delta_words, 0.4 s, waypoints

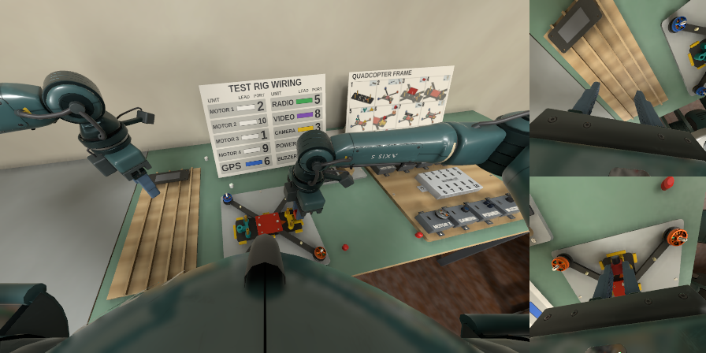R 92 418 251, 0 100 0, 20 0 -98, 18. L -286 327 268, 0 100 1, 80 1 -60, 62. Base. Head 0 48. Camera 476, 0 74 67, 100 0 0

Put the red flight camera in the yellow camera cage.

R left 1 down 4 tipaway 0 close 18 L right 0 B500500500
